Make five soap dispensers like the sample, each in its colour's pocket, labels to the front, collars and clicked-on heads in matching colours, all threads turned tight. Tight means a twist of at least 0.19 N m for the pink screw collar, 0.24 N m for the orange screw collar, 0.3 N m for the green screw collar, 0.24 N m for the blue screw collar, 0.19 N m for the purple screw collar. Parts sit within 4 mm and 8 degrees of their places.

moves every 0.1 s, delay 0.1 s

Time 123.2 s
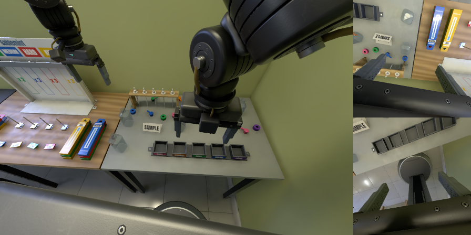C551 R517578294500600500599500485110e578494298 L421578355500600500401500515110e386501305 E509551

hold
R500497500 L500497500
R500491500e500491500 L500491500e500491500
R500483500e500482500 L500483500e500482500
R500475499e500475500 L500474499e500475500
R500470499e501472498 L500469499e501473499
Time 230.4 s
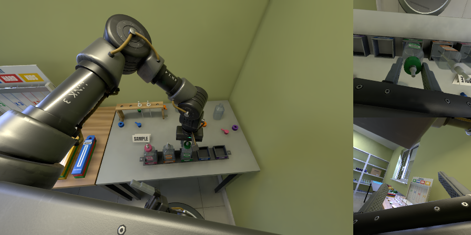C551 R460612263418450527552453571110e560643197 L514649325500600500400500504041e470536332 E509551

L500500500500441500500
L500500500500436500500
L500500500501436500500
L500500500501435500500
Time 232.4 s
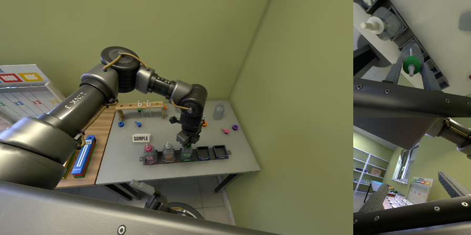C551 R460612263418450527552453571110e560643197 L514648325500600500565500576041e460554336 E509551

L500501499500436500500e501502500
L500500500500435500500e501498500
L500500499500436500500e500499500
L500500500500445500500
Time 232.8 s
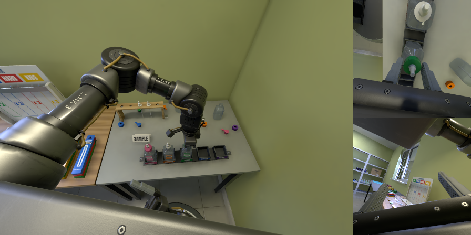C551 R460612263418450527552453571110e560643198 L514649325500600500487500599041e460555336 E509551

L500500500500457500489
L500499500500474500500
hold
hold
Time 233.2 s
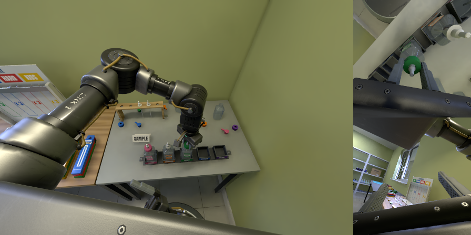C551 R460612263418450527552453571110e560643197 L514648325500600500434500575035e460555337 E509551

L500500500500501500500
L500500500500515500500
L500500500500533500500e503491499
L500500500500549500500
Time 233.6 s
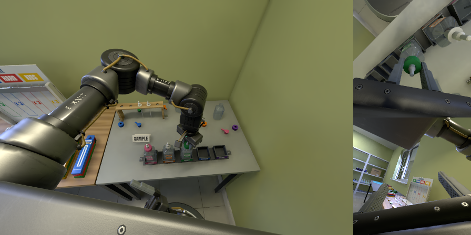C551 R460612263418450527552453571110e560643198 L514648325500600500436500577035e460555337 E509551

L500500500500557500500
L500500500500562500500e508485497
L500500500500563500500
L500500500501563500500
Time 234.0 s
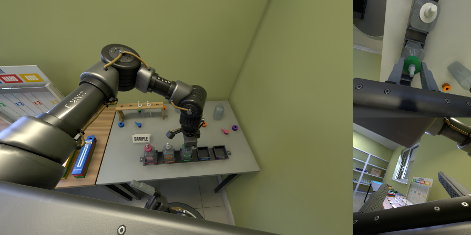C551 R460613263418450527552453571110e560643198 L514649325500600499500501600035e461551336 E509551

L500500500501563500500
L500500501501564499500e507483497
L500500501500563499500
L501500501501562499500
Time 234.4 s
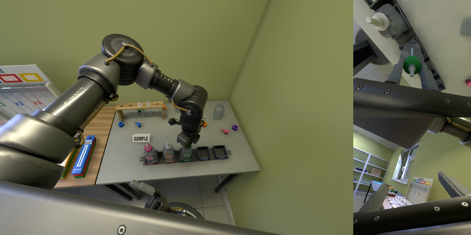C551 R460613263418450527552453571110e560643198 L514649325500600499579501561035e465544335 E509551

L501500501501563499500
L501500501501564499500
L501500501500564499500
L501500500500563499500e503493498
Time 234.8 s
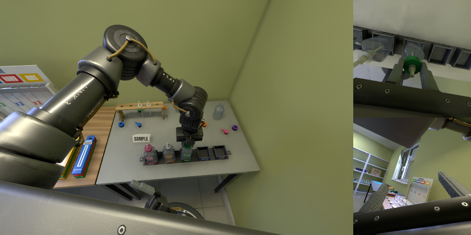C551 R460613263418450527552453571110e560643198 L514649325499600500600501494035e467541334 E509551

L501500500500563499500
L501500500500563499500e500501500
L501500500500563499500
L501500500500563499500e496504502
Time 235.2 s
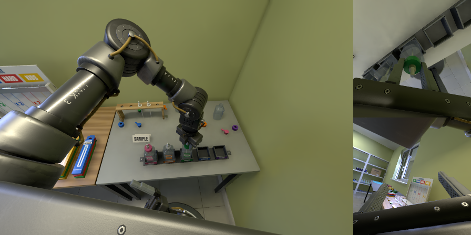C551 R460613263418450527552453571110e560643198 L513649325499600500564501423035e469538333 E509551

L501500500499564499500
L501500500499563499500e496505502
L501500499499564500500
L501500499500563500500e498502501
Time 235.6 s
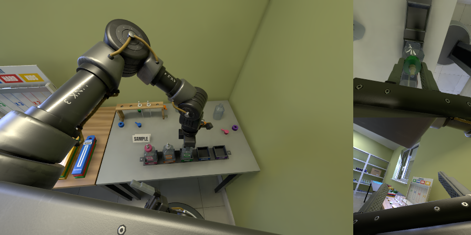C551 R460613263418450527552453571110e560643198 L514650326500600500488500401035e469539333 E509551

L501500499500564500500
L500500499499563500500e496503502
L500500500499563500500
L500500500499559500500
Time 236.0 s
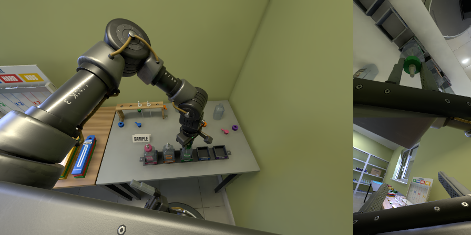C551 R460613263418450527552453571110e560643198 L514649325500600501419500441035e469538333 E509551

L500500500499554500500
L500500499500536500500
L500500499500518500500
hold
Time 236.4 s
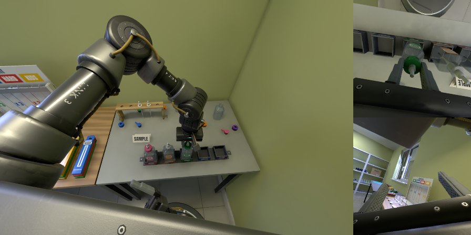C551 R460613263418450527552453571110e560643198 L514650326500600500400500505035e470536332 E509551

hold
hold
L500500500500500500510
L500500500500500500507
hold
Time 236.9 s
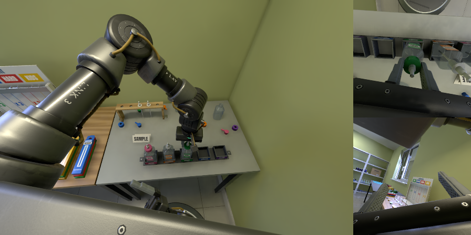C551 R460613263418450527552453571110e560643198 L514650325500600500400500510035e470536332 E509551

hold
L500500500500493500500
L500500500500476500500
L500500500500459500500
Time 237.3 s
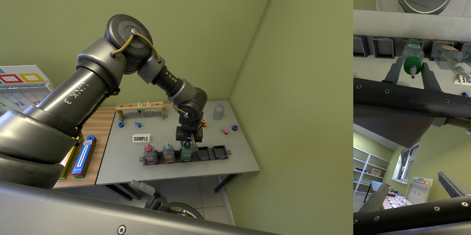C551 R460613263418450527552453571110e560643198 L514650325500600500400500508042e470536332 E509551

L500500500500446500500
L500499500500441500500
L500500500500438500500
L500500500500438500500
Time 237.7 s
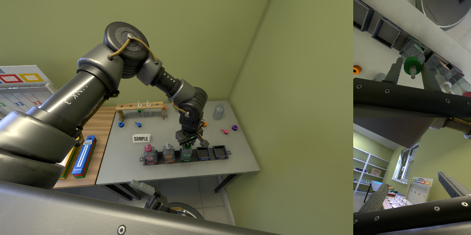C551 R460613263418450527552453571110e560643198 L514650325500600500414500449042e467541334 E509551

L500500500500438500500
L500500500500438500500
L499500500500438500500
L500500500500438500500
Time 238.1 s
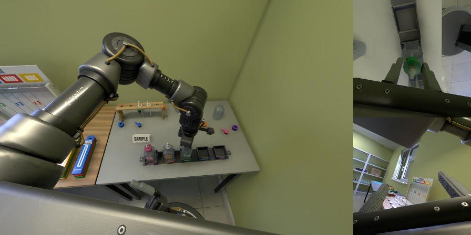C551 R460613263418450527552453571110e560643198 L514650325500600500488500401042e463548336 E509551

Re500500499 L500500500500438500500e495512502
L500500499500438500500
L500500500500437500500
L500500500500437501500
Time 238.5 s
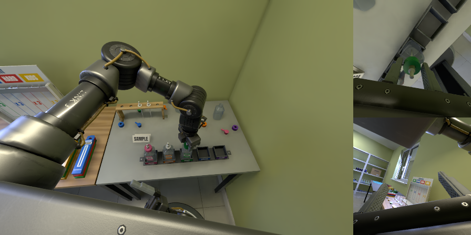C551 R460613263418450527552453571110e560643197 L514650325500600500555500416042e461551336 E509551

L500500500500437501500e497509500
L500500500500442500500e502500501
L500500500501453500500
L500500500500467500483
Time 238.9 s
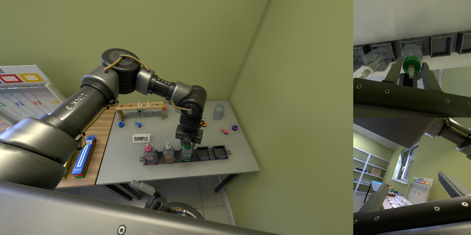C551 R460613263418450527552453571110e560643197 L514650325500600500598500481042e460555336 E509551

L500500499500482500500
L500500500
hold
hold
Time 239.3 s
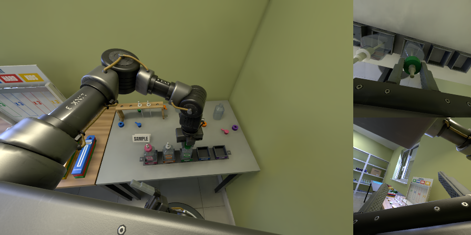C551 R460613263418450527552453571110e560643197 L514649325500600500599500512034e460555336 E509551

hold
L500500500500507500500
L500500500500523500500
L500500500500540500500
L500500500500552500500e505486500
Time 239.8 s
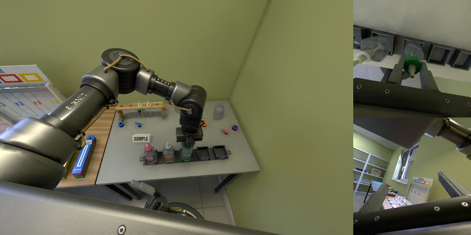C551 R460613263418450527552453571110e560643197 L514650325500600500600500501034e460555336 E509551

L500500500500558500500
L500500500501560500500
L501500500501562500500
L501500500501562500500
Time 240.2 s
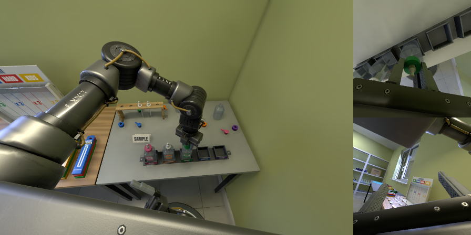C551 R460613263418450527552453571110e560643198 L514650325500600500576500435034e462550336 E509551

L501500501500561500500e508484497
L501500501500562499500
L501500501500558499500
L501500500501550499500
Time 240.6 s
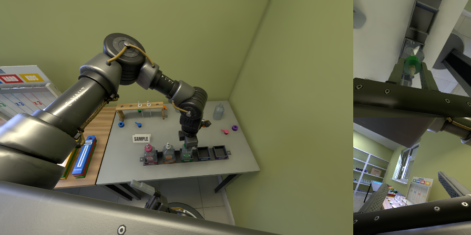C551 R460613263418450527552453571110e560643198 L514650325499600499497499400034e466544335 E509551

L501500500501539499500
L501500500500528499500
L501500500500521499500
L501500500500517499500
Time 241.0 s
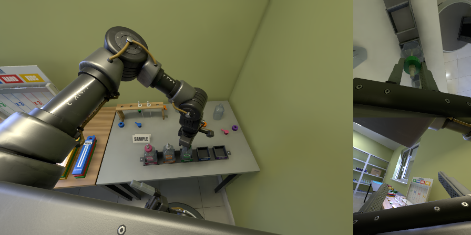C551 R460613263418450527552453571110e560643198 L514650325499600500453500411034e467542334 E509551

L501500500500516499500
L501500500500515499500
L501500500500515499500
L501500500500516499500
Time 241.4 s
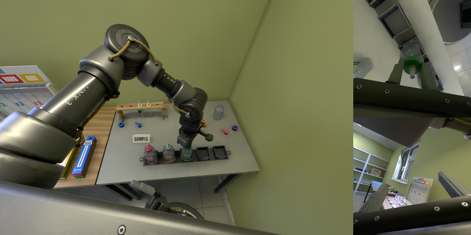C551 R460613263418450527552453571110e560643198 L514651325499600500436499423034e468541333 E509551

L501500500500516499500
L501500500500516499500e499501500
L501500500500516499500e495504502
L501500500500516499500
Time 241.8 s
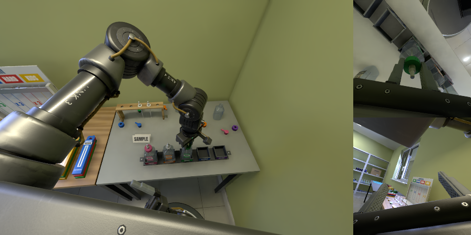C551 R460613263418450527552453571110e560643198 L513650325499600500421499438034e468540333 E509551

L501500500500516499500
L501500500500516499500
L501500500500515499500
L500500500500499500500
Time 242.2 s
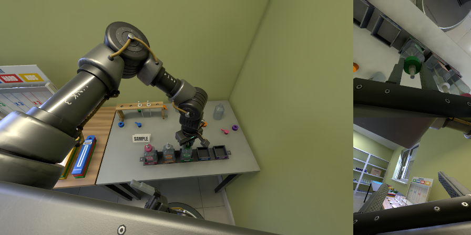C551 R460613263418450527552453571110e560643197 L514650325499600500411499455034e468540333 E509551

hold
hold
hold
L500500500
